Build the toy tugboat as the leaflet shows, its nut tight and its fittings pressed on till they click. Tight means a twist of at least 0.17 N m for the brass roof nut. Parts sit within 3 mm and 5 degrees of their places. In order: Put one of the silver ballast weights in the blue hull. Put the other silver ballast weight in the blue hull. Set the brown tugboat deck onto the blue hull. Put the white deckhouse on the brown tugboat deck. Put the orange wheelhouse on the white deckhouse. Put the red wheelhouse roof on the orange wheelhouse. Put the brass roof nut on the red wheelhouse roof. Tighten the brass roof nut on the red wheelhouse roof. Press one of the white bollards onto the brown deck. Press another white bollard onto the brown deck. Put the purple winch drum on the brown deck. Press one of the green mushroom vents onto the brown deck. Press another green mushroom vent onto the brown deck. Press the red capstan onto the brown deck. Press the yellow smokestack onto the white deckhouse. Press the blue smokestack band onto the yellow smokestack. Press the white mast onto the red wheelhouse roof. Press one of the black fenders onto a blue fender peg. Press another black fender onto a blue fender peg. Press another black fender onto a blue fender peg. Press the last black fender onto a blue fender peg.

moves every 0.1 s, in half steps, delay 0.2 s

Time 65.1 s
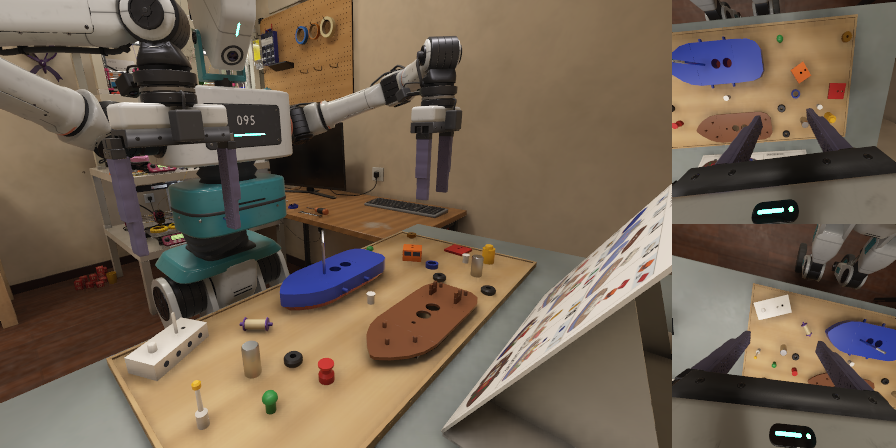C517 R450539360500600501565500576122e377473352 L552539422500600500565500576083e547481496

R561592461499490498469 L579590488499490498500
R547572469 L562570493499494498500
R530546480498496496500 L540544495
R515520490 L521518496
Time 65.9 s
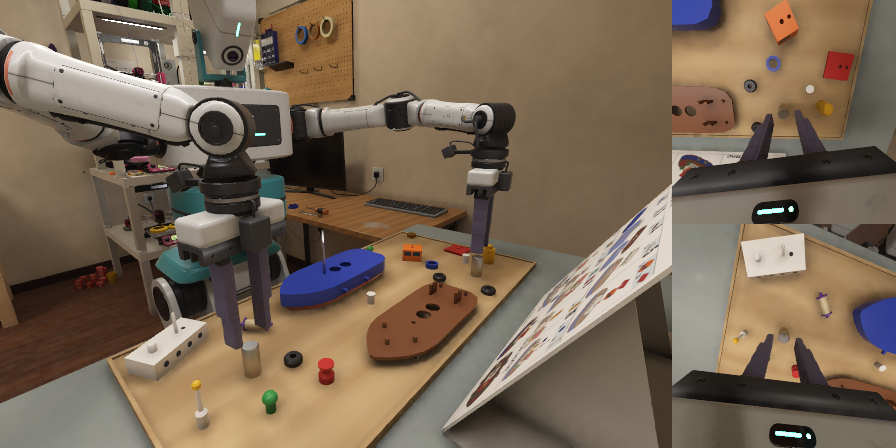C517 R470569348500600500557500582040e398481348 L578569419500600500557500582040e547496487

hold
R500510500
R500522500
R500532500498502501500
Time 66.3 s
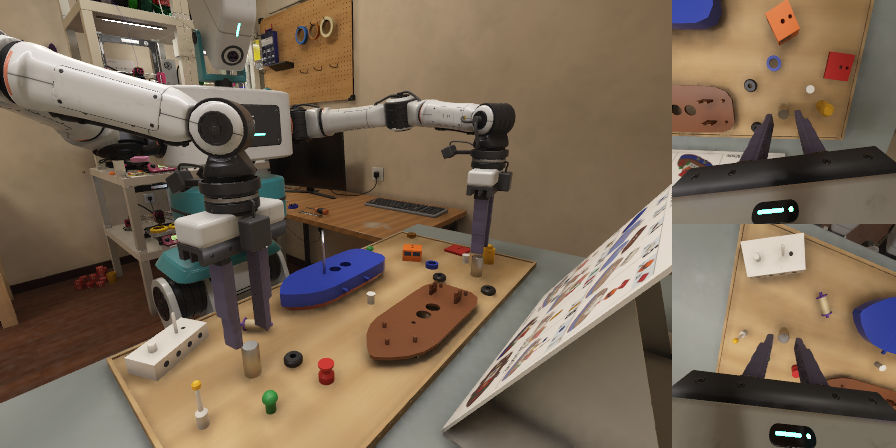C517 R470569348500600500557500582040e397481348 L578569419500600500557500582040e547496487

R500534500
R500524500e509504500
R500512500
hold
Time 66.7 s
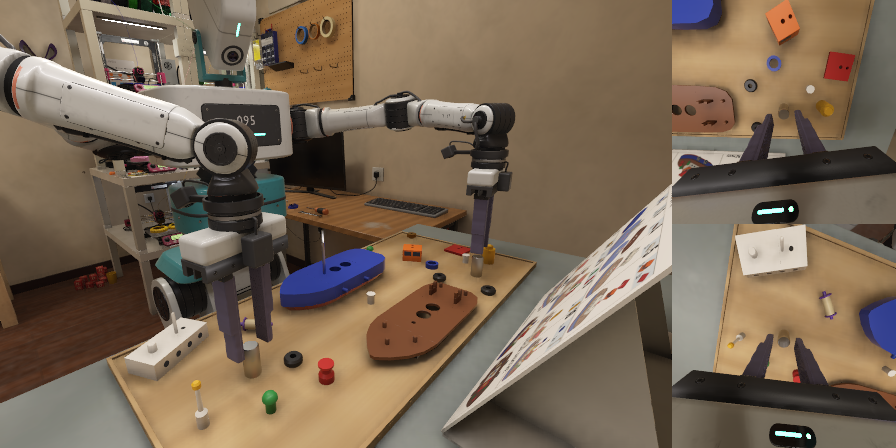C517 R470576348500600499557501582040e399484348 L578569419500600500557500582040e547496487

hold
hold
R500500500500500500460
hold
hold
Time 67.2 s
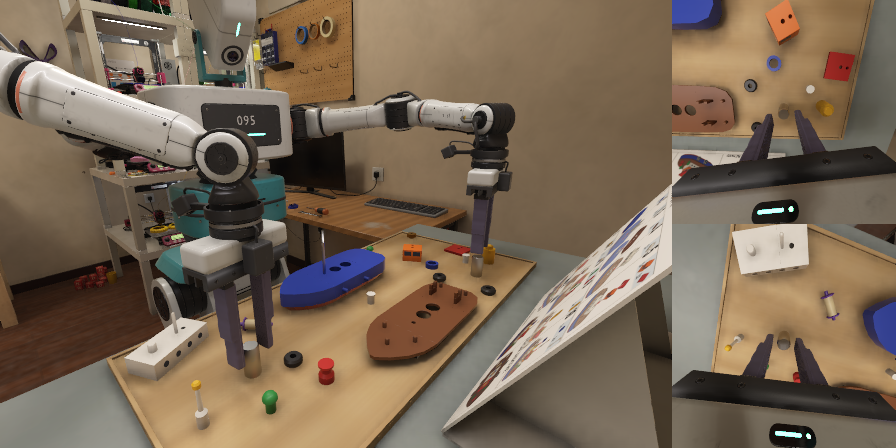C517 R470577348500600499557501582040e399484348 L578569419500600500557500582040e547496487

hold
hold
hold
R501490502500498500500
R504472507
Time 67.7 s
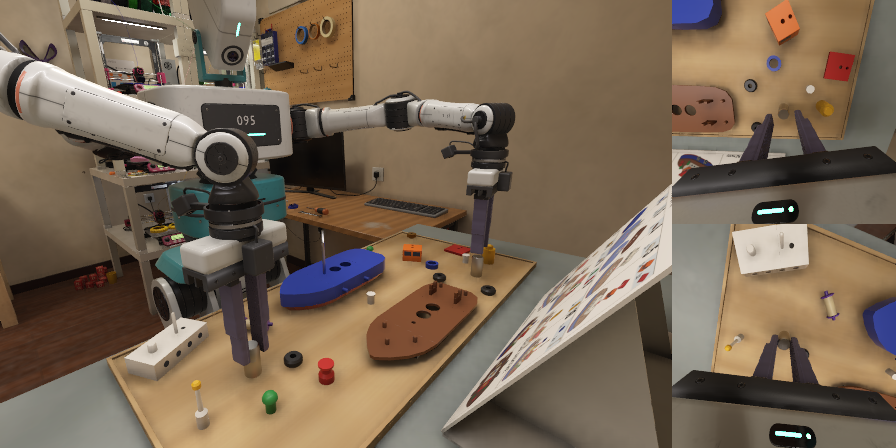C517 R470577348500600499557501582023e399484348 L578569419500600500557500582040e547496487

R513454529500496500500
R528440562500490500500
R539434583500484500500e539460518
R544432592501480502500e548458523
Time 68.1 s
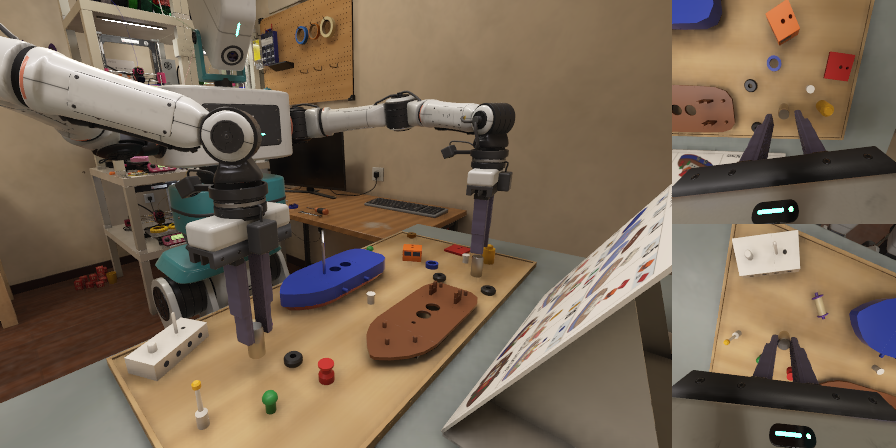C517 R472570352500600499555500584023e399482348 L578569419500600500557500582040e547496487

R544434592501478502500e551462525
R543434591502476499500e549464529
R541434591502474499500e549464533
R541432591500474500500
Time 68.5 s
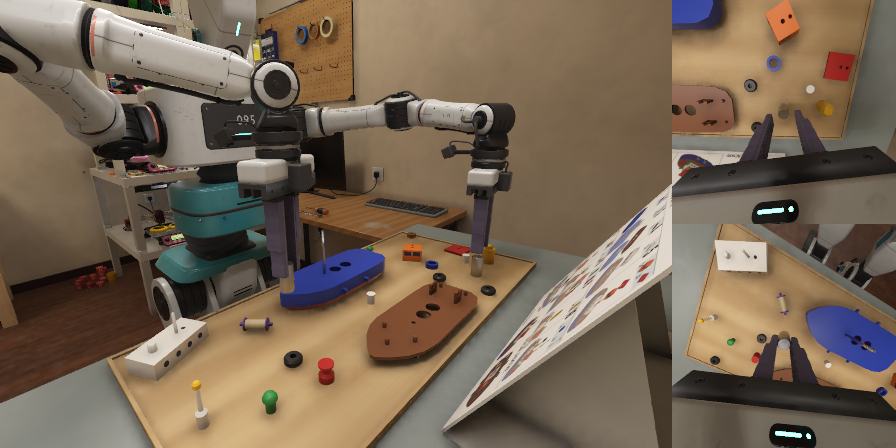C517 R482555373499600499541501591023e410473353 L578569419500600500557500582040e547495487

R544434592500476500500
R544436594502478499500
R544460592502478499500e560478550
R543498591500480500500e564492550
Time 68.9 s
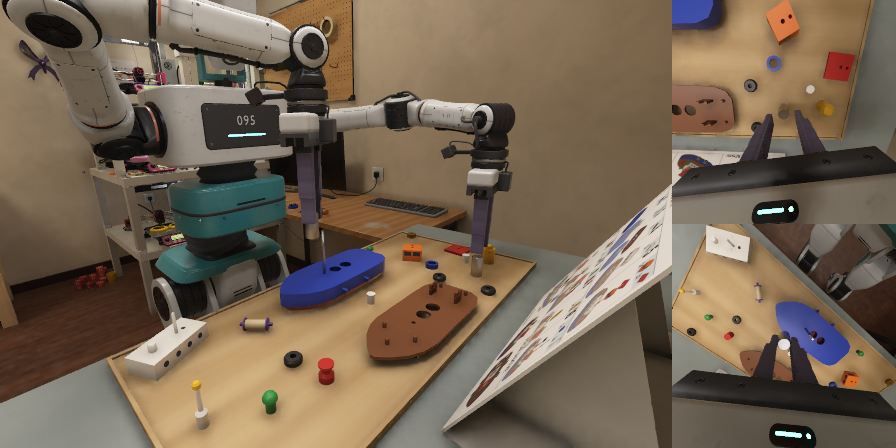C517 R491540393499600499523501597023e422465361 L578569419500600500557500582040e547496487

R533546573500486500500e559514535
R519590540502492499500e541534510 L500500500
R506608512502496499500e527544495
R500602500502498499500e520544492
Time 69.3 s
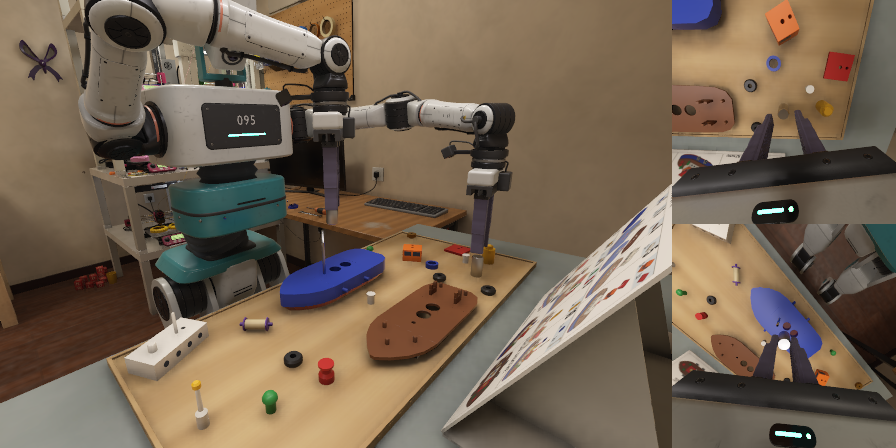C517 R500544411499600499510501600023e436464372 L578569419500600500557500582040e547496487

R500576500
R498540501
R499516498
hold
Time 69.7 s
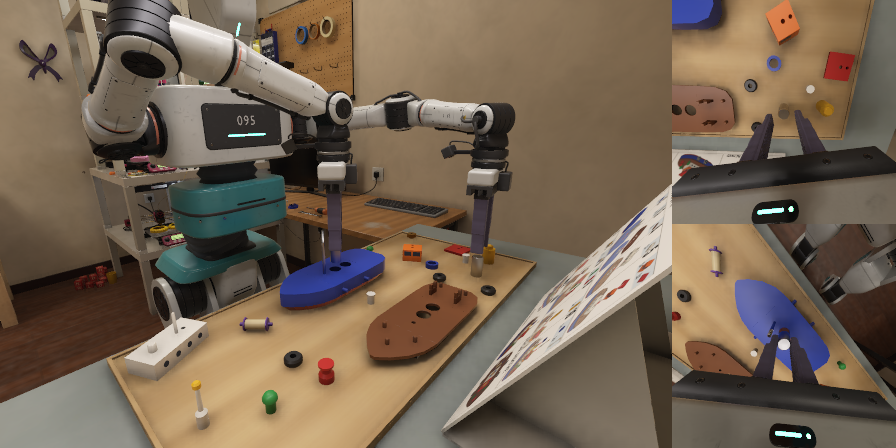C517 R500563412500600500508500600023e441473371 L578569419500600500557500582040e547496487

hold
R500498500
hold
R498500501
R498506501
R498512501
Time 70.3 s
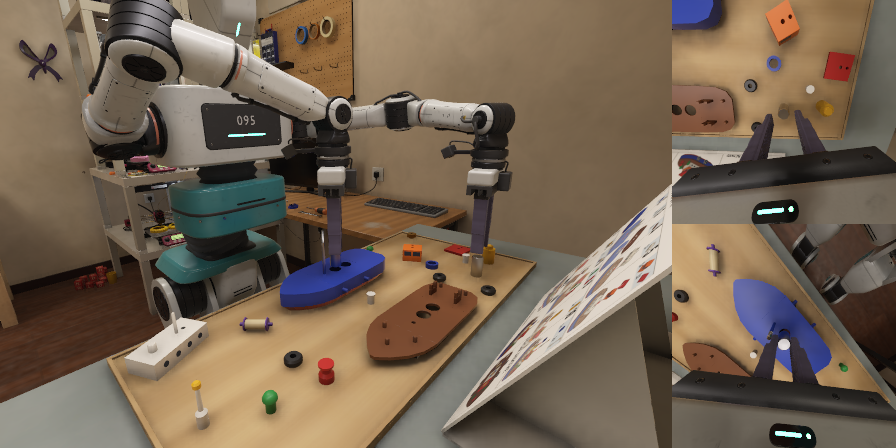C517 R500565411500600500508500600023e442474370 L578569419500600500557500582040e547496487

R498518501
R498518501
hold
hold
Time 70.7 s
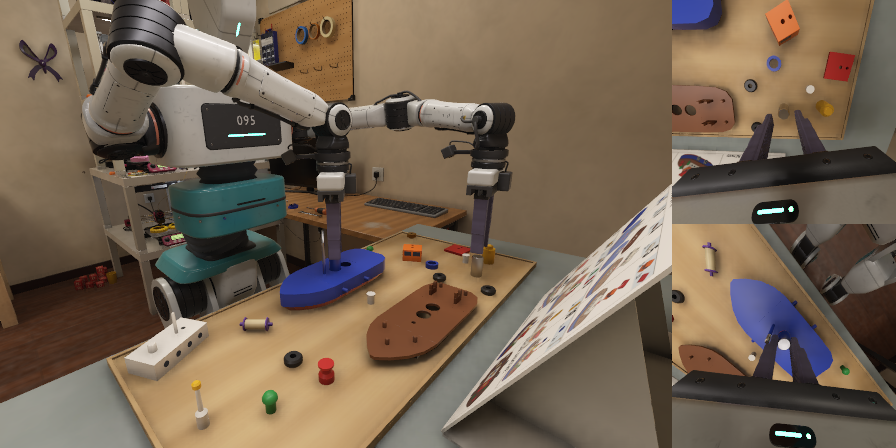C517 R499568412500600500508500600023e442475370 L578569419500600500557500582040e547496487

hold
R500512500
R500524500
R500522500
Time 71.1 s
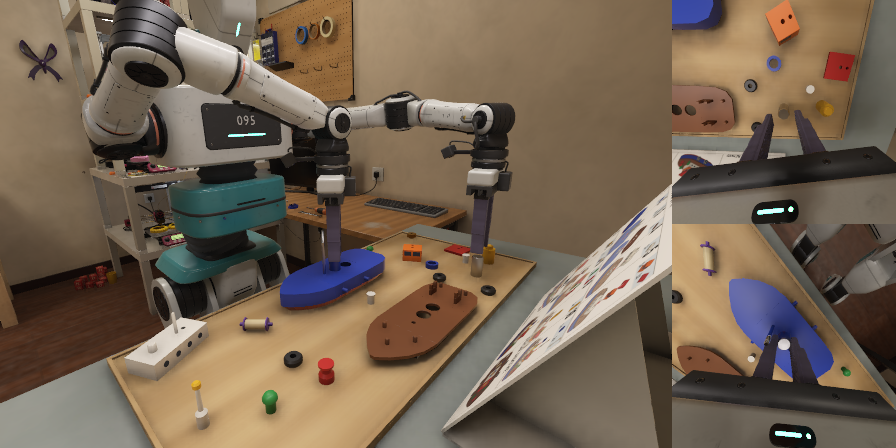C517 R499569412500600500508500600023e442476370 L578569419500600500557500582040e547496487

R500514500
R500506500
hold
hold
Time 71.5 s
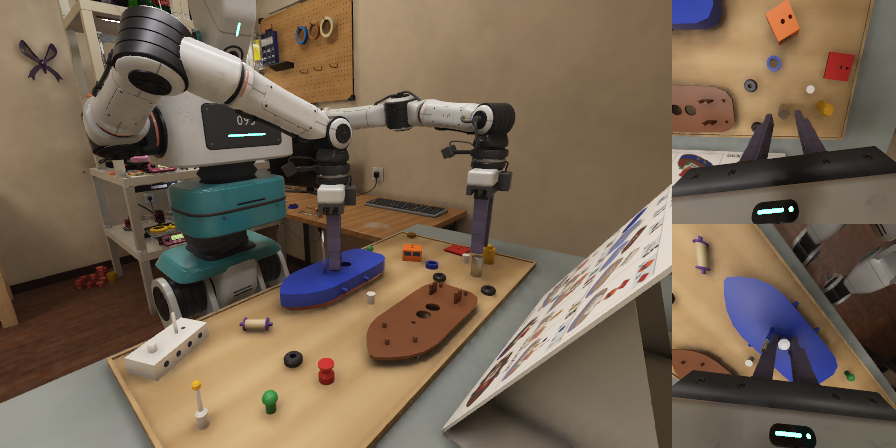C517 R499574412500600500508500600023e444478370 L578569419500600500557500582040e547496487

R500500500500500500540
R500500500500500500540
R500500500500500500540
R500500500500500500540
R500500500500500500540
R500500500500500500519
hold
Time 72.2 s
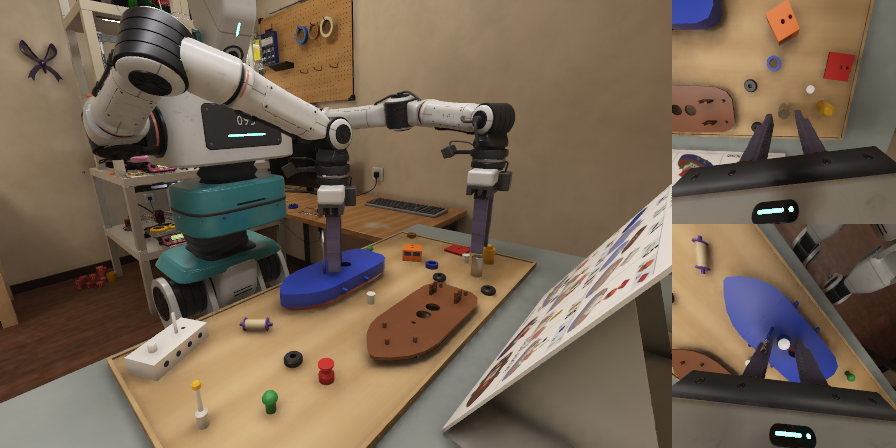C517 R499574412500600500508500600050e444478370 L578569419500600500557500582040e547496487

hold
R495494498500502500500 L500500500500494500500
R487482496500506500500 L500500500500486500500
R459478490500520500500 L500500500500468500500
